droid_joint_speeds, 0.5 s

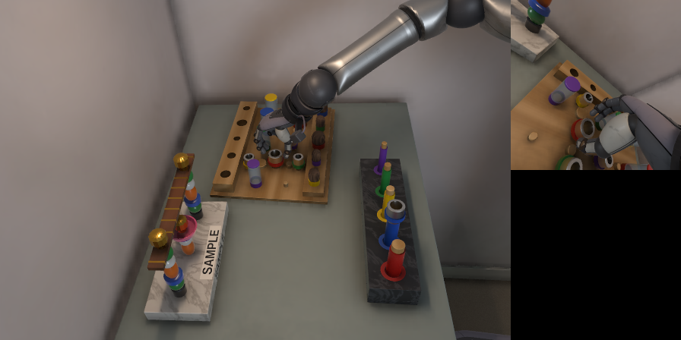R joints 102 42 56 79 -114 -48 72, 635 -231 50, 0 0 -100, 95 -32 0, 40, tips 13 13 104, 20 65 105, 5 65 105, -8 34 55. Torso joints 732. Base. Camera 475 486 687, 21 -70 -68, -98 -19 -10

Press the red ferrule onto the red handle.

[-0.01, -0.01, -0.01, -0.01, -0.01, 0.02, 0.02, 0.86, 0.000, 0.010, 0.000, 0.000, -0.010, -0.002, 0.000, -0.011, 0.000, 0.000, 0.000, 0.000, 0.000, 0.000, 0.000, 0.000]
